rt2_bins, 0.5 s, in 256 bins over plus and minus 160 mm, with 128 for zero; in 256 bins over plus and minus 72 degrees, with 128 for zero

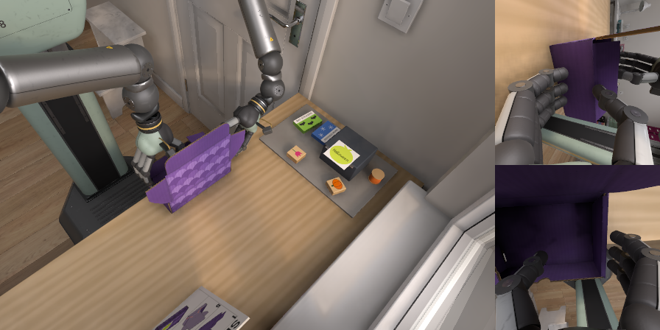R 425 84 870, 19 -6 -98, 0 -100 6, 86, tips 0 -52 145, 23 52 147, 0 52 147, -23 51 147. L 448 274 828, 6 -92 -39, -20 -39 90, 34, tips 0 31 146, 23 -21 147, 0 -21 147, -23 -22 147. Base. Camera 904 -110 1608, -38 41 -83, 69 72 5

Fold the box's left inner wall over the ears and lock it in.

0 128 159 129 132 130 138 58 128 125 128 128 130 128 128 130 128 128 130 128 128 128 128 128 128 128 219 128 122 126 128 128 128 128 128 128 128 128 128 128 128 128
